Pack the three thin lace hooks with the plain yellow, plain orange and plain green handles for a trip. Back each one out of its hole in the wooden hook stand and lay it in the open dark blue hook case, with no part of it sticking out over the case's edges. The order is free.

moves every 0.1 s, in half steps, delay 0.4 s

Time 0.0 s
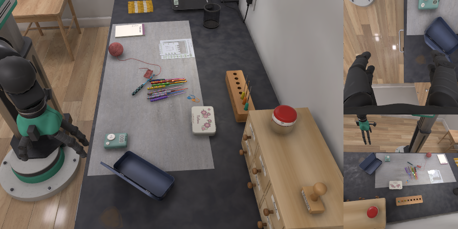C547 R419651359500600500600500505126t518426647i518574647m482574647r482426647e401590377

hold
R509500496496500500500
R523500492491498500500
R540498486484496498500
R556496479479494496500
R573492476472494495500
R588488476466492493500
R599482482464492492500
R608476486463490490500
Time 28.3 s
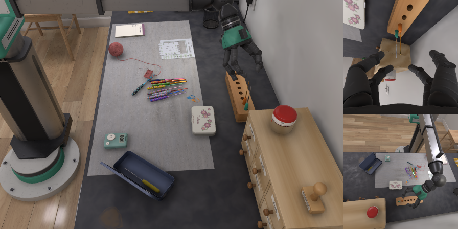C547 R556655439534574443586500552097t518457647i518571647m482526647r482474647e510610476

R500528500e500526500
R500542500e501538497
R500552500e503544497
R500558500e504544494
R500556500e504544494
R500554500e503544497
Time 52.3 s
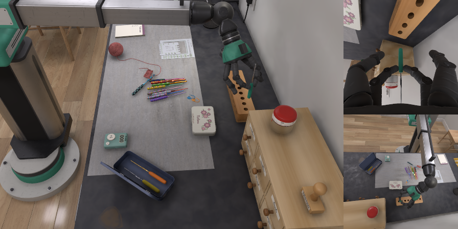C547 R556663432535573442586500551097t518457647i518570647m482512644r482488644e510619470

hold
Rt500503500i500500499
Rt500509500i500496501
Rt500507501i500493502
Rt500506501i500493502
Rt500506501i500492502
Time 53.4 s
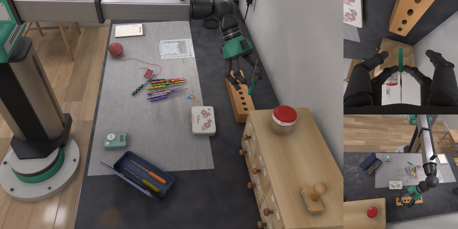C547 R556660432535574443586500551079t518467648i518562649m482512644r482488644e510615469

hold
hold
R490498492502504495500t500505499i500484500
R478498479506510489500
R464496468509516481500t500504499i500484499
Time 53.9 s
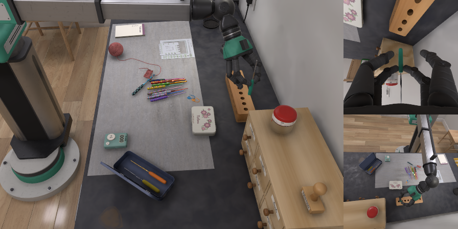C547 R556660432535574443586500551055t518479648i518551650m482512644r482488644e510615469

R454494461511520475500i500484498
R440492455515524469500i500485497
R431492448518528466500i500485497
R422492443520532462500
R417492443524536461500
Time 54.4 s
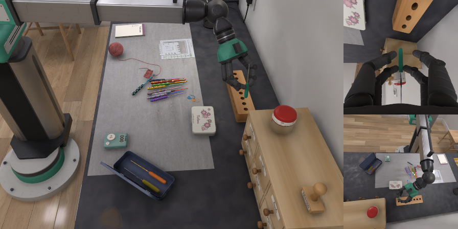C547 R551660427537573443589488543032t518485647i518533650m482512644r482488644e504615466

R416492441526536460500
R419494442527536462500
R424496444527538464500
R432498445530538465500
R440500446531538466500
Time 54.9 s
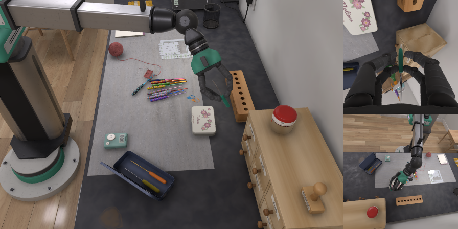C547 R530657412545570444587451510015t518485647i518516647m482512644r482488644e480615453

R448502442532538468500
R459506442533540470500
R465508441533540472500
R469510441534540474500
R470512443535540475500
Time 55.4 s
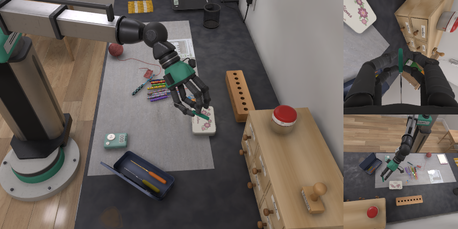C547 R511657397550568447561429466014t518485647i518516647m482512644r482488644e458615439

R466514445536542477500
R463514447537542479500
R463516451537542481500
R460518454538542483500
R460518459537542485500
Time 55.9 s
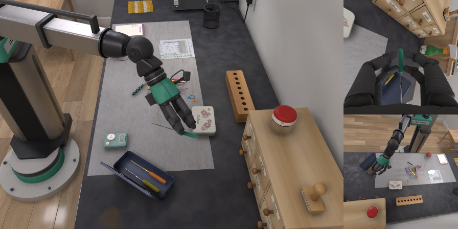C547 R502659381548573451522436426014t518485647i518516647m482512644r482488644e450615423

R457520462538542487500
R458520466537542490500
R461518472533538492500
R466514478528532494500
R470512483524528496500
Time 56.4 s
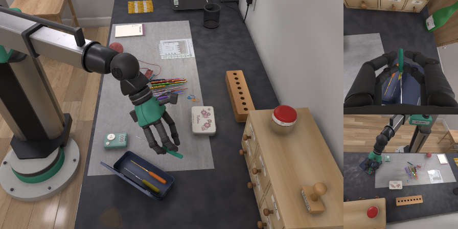C547 R491664369543581460479466408014t518485647i518516647m482512644r482488644e443615407

R477510488519522498500
R481508493515516500500
R487506495509510500500
R494502496504506500500
hold
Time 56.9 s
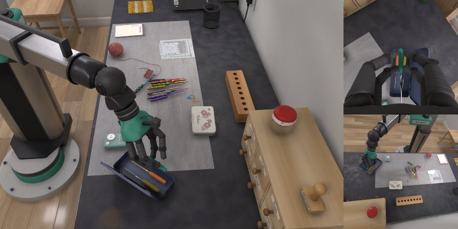C547 R481669363538588471448494415014t518485647i518516647m482512644r482488644e437615395

R500500500
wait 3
R500504500
R500516500e499516498
R500532500e499532498
R500546500e503540497
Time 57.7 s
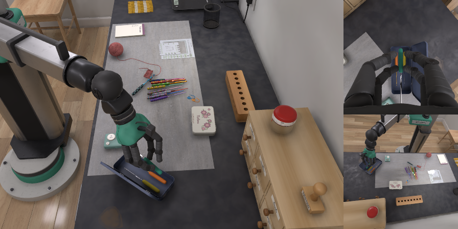C547 R479670362536590474442499418014t518485647i518516647m482512644r482488644e435615392

R500556500e505544496
R500556500e505544496
R500554500e503544497
R500552500e499544498
R500548500e498544501
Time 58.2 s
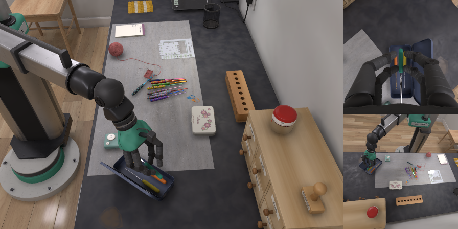C547 R479677362536590474442499418014t518485647i518516647m482512644r482488644e435621392

R500538500e495542502
R500522500e495524502
hold
hold
R500498500
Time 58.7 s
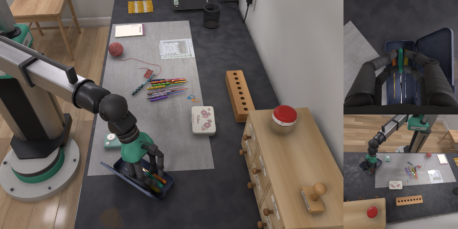C547 R479690362535590474442499418014t518485647i518516647m482512644r482488644e436633391

hold
Ri500499500m500505500r500495500
Rm500507499r500493499
hold
Rm500504501r500496501
Rm500500502r500500502
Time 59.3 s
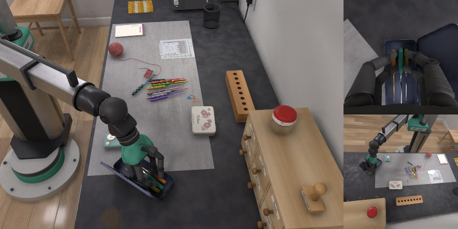C547 R479691362536590474442499418014t518485647i518516647m482512644r482488644e435636392

Rm500498502r500502502
Rm500498502r500503502
hold
Rm500499501
hold
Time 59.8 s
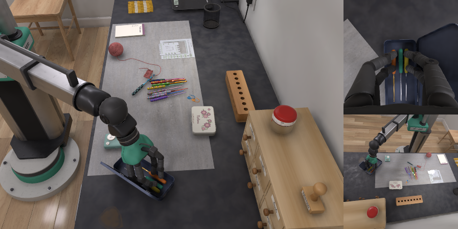C547 R479691362536590474442499418013t518485646i518515647m482518645r482481645e435636392

Rm500498500
hold
hold
hold
Rm500502501
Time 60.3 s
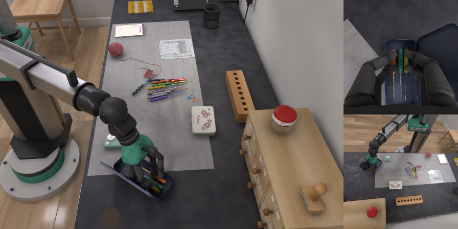C547 R479691362536590474442499418013t518485646i518515647m482516647r482484647e435636392

R500496500m500504501
R500486500m500505501e499486498
R500472500e499472498
R500456500m500499500e496462502
R500446500e493456503
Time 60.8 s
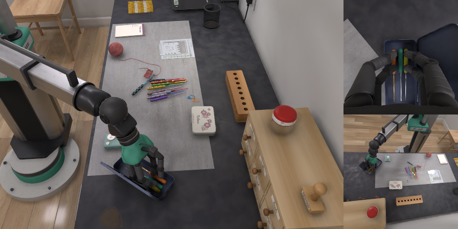C547 R479691362536590474442499418013t518485646i518515647m482515646r482484647e435636392

R500444500e493456503
R500446500e496456502
R500446500e496456502
R500448500503500503500e498456501
R500448500e500456500
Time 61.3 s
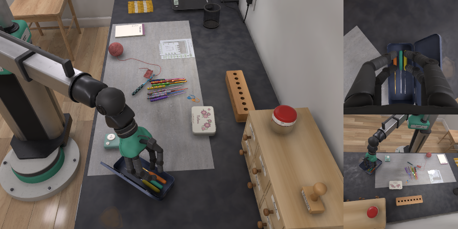C547 R479682362537589473442499418013t518485646i518515647m482517647r482484647e435628392

R500450500e500456500
R500460500e505456498
R500476500e505472498
hold
hold
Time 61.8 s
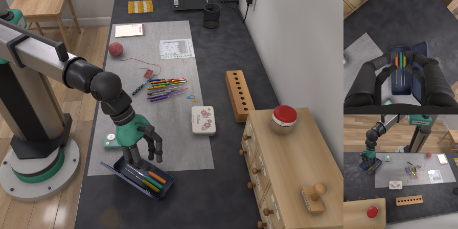C547 R479669362537589473442500418013t518485646i518515647m482517647r482484647e435616392

R488494508496500495500t500495500i500505500m500503500r500497500
R474486516492500488500t500487500i500513500m500511500r500489500
R459478525490500483500t500480500i500521500m500519500r500481500
R452474530487500480500t500480500i500522500m500521500r500479500
R448470535486500478500
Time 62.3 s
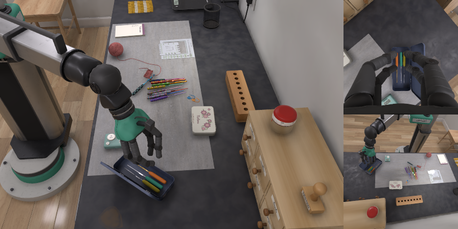C547 R478665362536589474442500418014t518485646i518515647m482517647r482484647e435610391

R448468535486500478500
R453472528487500482500t500498500
R462476524491500484500i500501500
R474484516493500490500
R485490511495500494500
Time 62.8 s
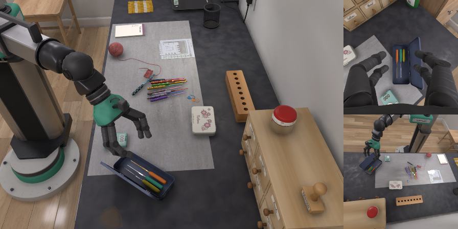C547 R467658370551578465442501418063t518460647i518540647m482539647r482461647e417609403

R494494505
R498498501499500498500
hold
hold
hold
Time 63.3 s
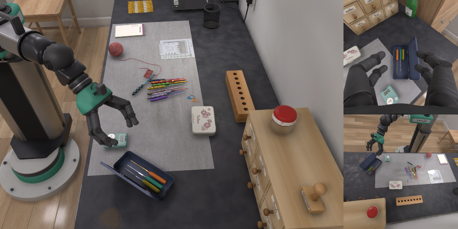C547 R459652375559570459443501418066t518459647i518541647m482541647r482459647e402609413

hold
hold
hold
hold
hold
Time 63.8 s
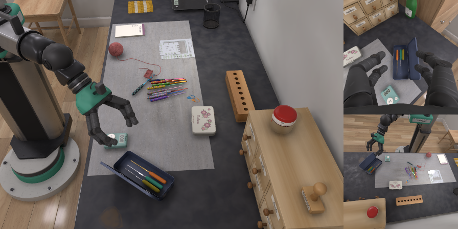C547 R459652375559570459443501418066t518459647i518541647m482541647r482459647e402609413

hold
hold
hold
hold
hold
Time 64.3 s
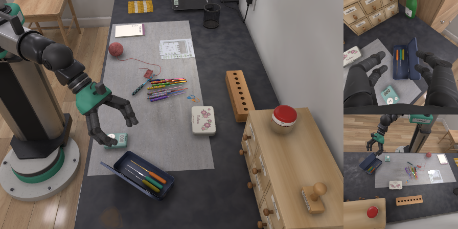C547 R459652375559570459443501418066t518459647i518541647m482541647r482459647e402609413

done
